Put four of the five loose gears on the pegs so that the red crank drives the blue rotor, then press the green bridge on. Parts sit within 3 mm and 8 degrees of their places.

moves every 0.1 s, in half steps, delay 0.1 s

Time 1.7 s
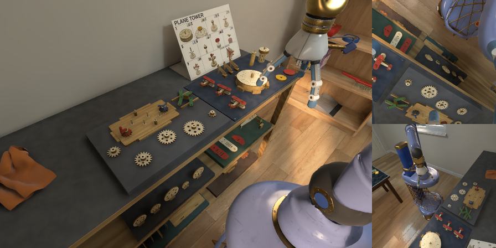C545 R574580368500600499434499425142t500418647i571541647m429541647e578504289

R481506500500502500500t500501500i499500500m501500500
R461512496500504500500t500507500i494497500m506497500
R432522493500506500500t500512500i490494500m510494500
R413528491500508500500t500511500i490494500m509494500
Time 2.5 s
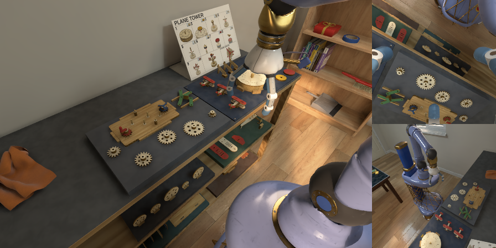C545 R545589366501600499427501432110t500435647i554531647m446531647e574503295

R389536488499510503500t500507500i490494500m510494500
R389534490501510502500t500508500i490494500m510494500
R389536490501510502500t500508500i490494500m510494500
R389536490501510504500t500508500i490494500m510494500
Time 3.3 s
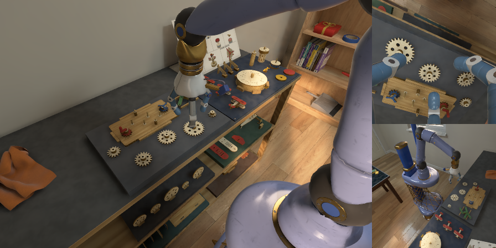C545 R499604363502600499418501443060t500454647i530517647m470517647e555508316

R391534489501510504500t500512500i489494500m511494500
R390534492501512504500t500512500i495497500m505497500
R390536492501512502500t500513500i495497500m505497500
R390536492501510502500t500512500
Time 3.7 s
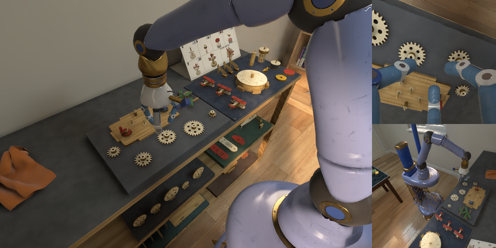C545 R476612361501600499414501450037t500469647i521512647m479512647e540516324

R390536492501510502500t500504499i493496498m507496498
R392536491501510502500t500512494i481489490m519489490
R392538491501510504500t500502499i499499499m501499499
R396542492501510504500t500509498i493496497m507496497
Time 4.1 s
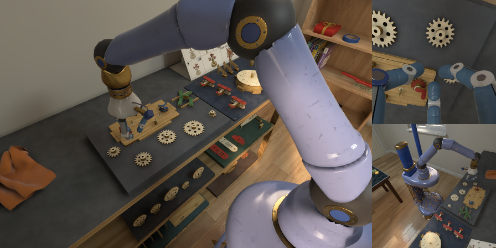C545 R454619360501600500410501456010t500481643i509505642m491505642e523530328

R412548495501508502500t500495503i510506505m490506505
R432554497501506502500t500497501i504502502m496502502
R460546499t500497502i508504503m492504503
R484532501501502504500t500500501
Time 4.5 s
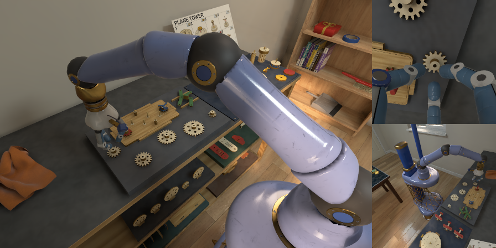C545 R440628359501600500408501460022t500478646i515509645m485509645e512542329

R497516503i503502501
hold
R501500502500500500500
hold
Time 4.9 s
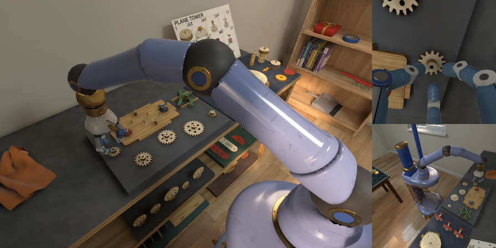C545 R439632359500600500408500460027t500478646i518510646m481510646e511544329

hold
R503512501
R503526503500498500500
R503532503
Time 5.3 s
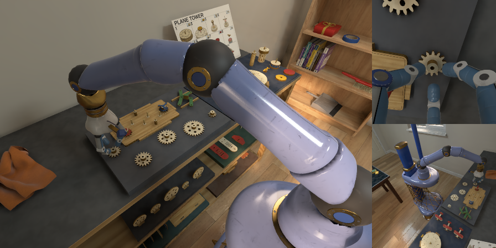C545 R439634359500600500408500460027t500478646i518511646m481511646e510545330

R503526501t500503500i498499500m502499500
R501516502t500505500i496498500m504498500
hold
R500502500t500505500i496498500m504498500
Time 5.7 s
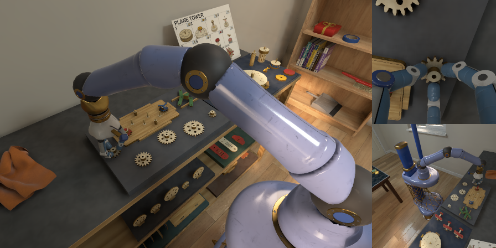C545 R439638360500600500409500459021t500482646i516509647m483509647e510547330

Rt500505500i496498500m504498500
Rt500505500i496498500m504498500
Rt500501500i499499500m501499500
R500498500t500505497i493496496m507496496
R500482500t500509495i487492492m513492492
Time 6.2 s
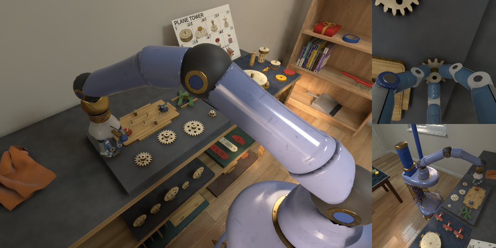C545 R439638360500600500409500459015t500486647i514508647m486508647e510547330

R503462503t500513493i483490490m517491490
R511436515500504500500
R522424529500506500500i484492491
R540434550500510500500t500511494
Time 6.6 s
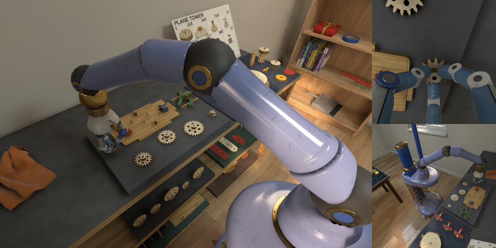C545 R440631361500600500408500460012t500487646i513507646m487507646e511544330

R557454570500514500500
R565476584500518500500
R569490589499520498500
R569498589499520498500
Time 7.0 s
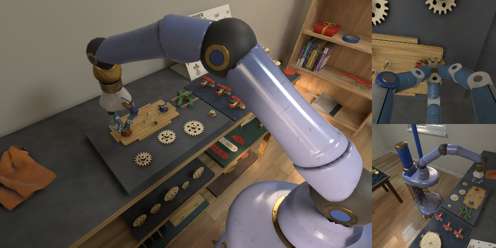C545 R451621374499600500405500469012t500487646i513507646m487507646e519537334

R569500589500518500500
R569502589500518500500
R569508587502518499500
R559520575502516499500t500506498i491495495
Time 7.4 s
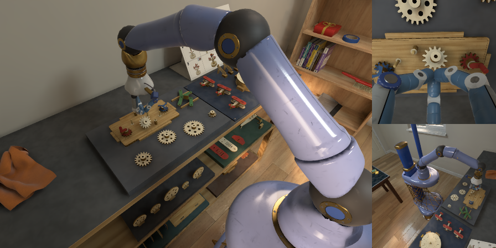C545 R466620392500600500402500483000t500493643i506504643m494503643e526537342

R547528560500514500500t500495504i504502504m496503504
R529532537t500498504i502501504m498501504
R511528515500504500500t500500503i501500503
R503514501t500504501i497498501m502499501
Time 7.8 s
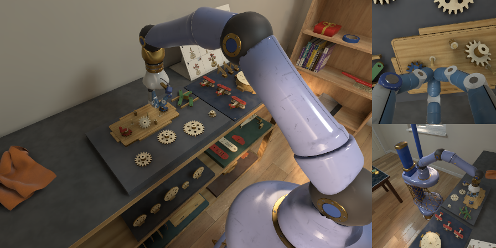C545 R476626404500600499400500492003t500490646i508505646m492505646e529540348

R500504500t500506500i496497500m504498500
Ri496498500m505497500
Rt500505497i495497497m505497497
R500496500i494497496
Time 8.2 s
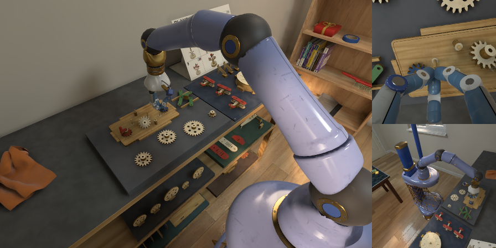C545 R476628405500600500400500493000t500493648i507504648m493505648e529540348

R500486500t500499498i500500497m500500497
R500478500t500490499i508504499m492504499
R502478499t500486500i512506500m489506500
R500484500i511506501
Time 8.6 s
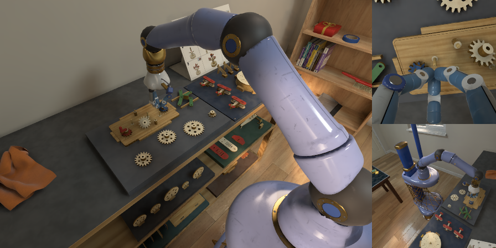C545 R476625405500600500400500493007t500488646i510506646m490506646e530539348

R500492500m493504501
Ri503502500
hold
R500498500
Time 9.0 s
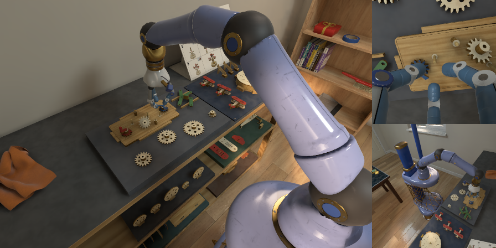C545 R476623405500600500400500493026t500479647i518511647m481511647e530539348

R499498496503500501500
R492500484515498506500
R488500470526494508500
R488498462533492510500
R486498458535492512500
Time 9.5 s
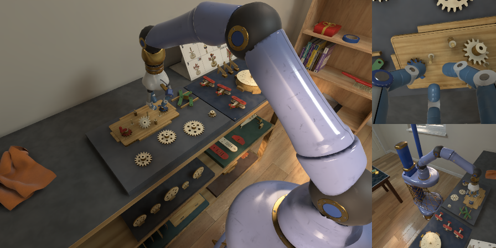C545 R474623401496599512401497490027t500479647i519511647m481511647e531530339

R484498459537494511500
R484500457539494510500
R484502459539492510500
R484504459539492510500
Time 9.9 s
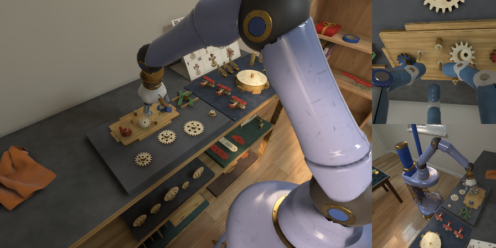C545 R471623395488593535401493484027t500479647i519511647m481511647e531523327

R484508459539494508500
R484514459538494506500
R486522458538494506500
R486524463536496507500
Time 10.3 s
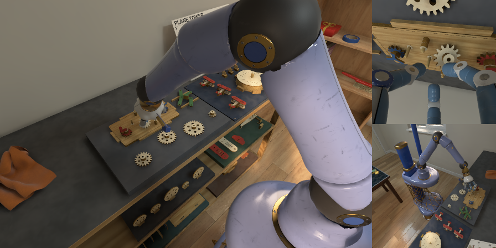C545 R468625387480580557403492477027t500479647i519511647m481511647e523522307

R487520475525498506500
R492518490516500503500
hold
hold
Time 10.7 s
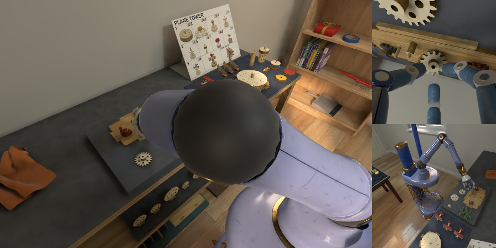C545 R465629382475567570404493473027t500479647i519511647m481511647e508537280

hold
R498502507
R496506514503500501500
R495510518
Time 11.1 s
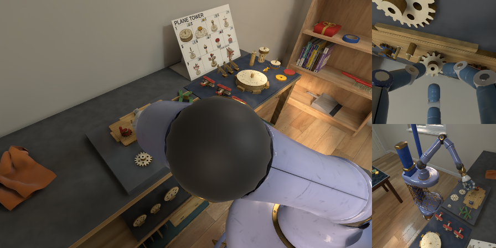C545 R465629383476566571404493473027t500479647i519511647m481511647e507538281

R495512516
R494512515
R496512512t500503500i498499500m503498500
R497508509t500506500i496498500m505497500
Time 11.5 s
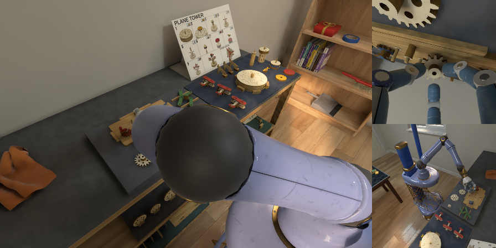C545 R464631386475566571404493473027t500479647i519511647m481511647e505541282

R497504505
Rt500506500i496497500m505497500
Rt500505500i496497500m505497500
Rt500506500i496497500m505497500
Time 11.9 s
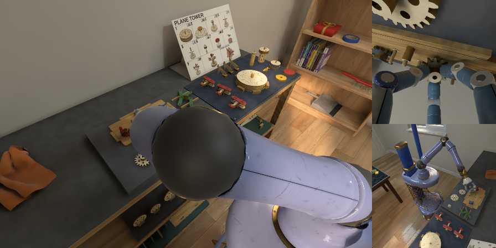C545 R463633387475566571404493473017t500485647i515509647m486508647e504542283

Rt500503498i496498498m504497497
R500498500t500508495i489494494m511494493
R500486500t500512492i484491489m516491489
R500474500t500513493i483491490m517491490
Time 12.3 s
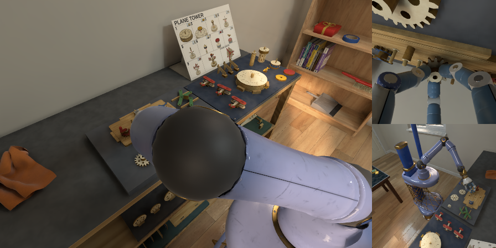C545 R463632387475566571404493473013t500486647i514508647m487507647e504542283

R501466502i484491490
R501468504498502501500
R507476508489502497500
R512484517477504495500i484492491
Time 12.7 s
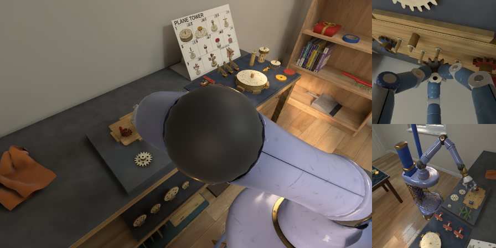C545 R463627388475566571404493474012t500488646i513507646m488507646e508536285

R515486527470504493500
R514484531466504492500
R515486533461506492500
R518490534460506492500
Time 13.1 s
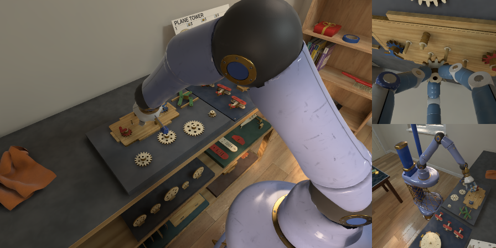C545 R467625392481579558403493478012t500488646i513508646m488507646e522523311

R519494534460506492500
R519498532459506490500
R519502532459506490500
R519504532459506490500
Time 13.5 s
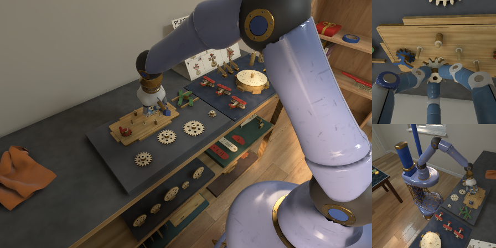C545 R471624397489593535401494485012t500488646i513508646m487507646e532524331

R519506534458506488500
R519510532462506487500
R514516525472504492500
R509518514482504495500
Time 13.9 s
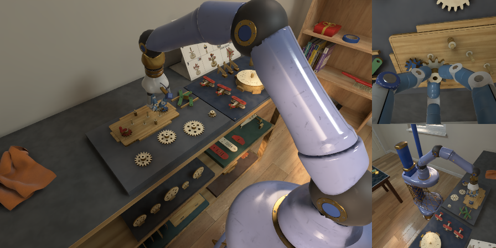C545 R475625404499600506400499491012t500488646i513508646m487507646e532537348

R504514507
hold
hold
hold
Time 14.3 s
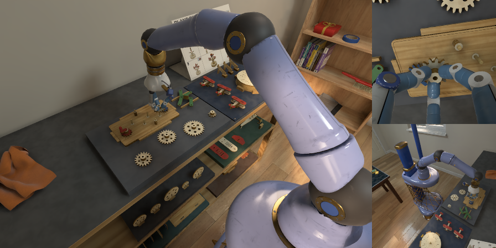C545 R476628405500600500400500493012t500488646i513508646m487507646e532540350

R500502500500506500500t500511494m517493490
R498506501500512500500
R498510501500510500500
R500514500
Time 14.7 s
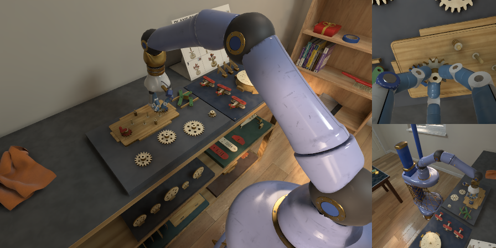C545 R476628405500600500400500497012t500488646i513508646m488507646e531541350

R502518499500502500500
R500522500
R500520500
R500514500500498500500
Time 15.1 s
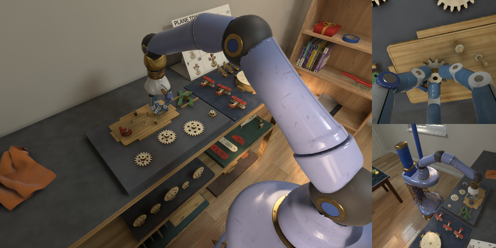C545 R476632405500600500400500499012t500488646i513508646m488507646e531542351

R500508500500488500500
R500504500500480500500
R500502500500484500500
R500504500
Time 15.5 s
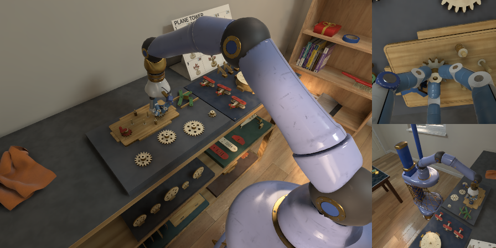C545 R476634405500600500400500490012t500488646i513508646m488507646e531543352

R500506500
R500508500
hold
R499502498
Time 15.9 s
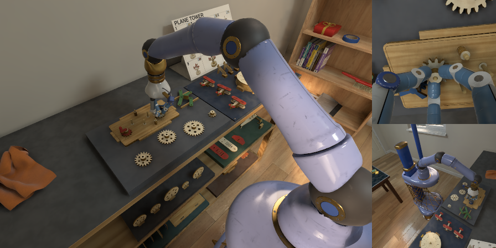C545 R476635405500600500401500489012t500488646i513508646m488507646e530544352

hold
hold
R500500500t500508496i488493493m513494493
R500502500t500503499i496498498m505498498
Rt500499500i501500500m499500500
